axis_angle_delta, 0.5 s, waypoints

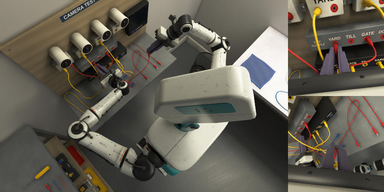R 469 -219 262, 40 42 -82, -58 -58 -57, 10. L 640 59 184, 95 1 -32, 1 -100 -1, 10. Base. Camera 107 223 1038, 22 -27 -94, -69 -72 4

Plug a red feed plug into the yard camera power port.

right position: 0.0 0.0 0.0; gripper: 0.0
left position: 0.9 0.0 0.0; rotation: -0.28 -0.96 -0.10 0.4; gripper: 0.0
base: 0.0 0.0 0.0
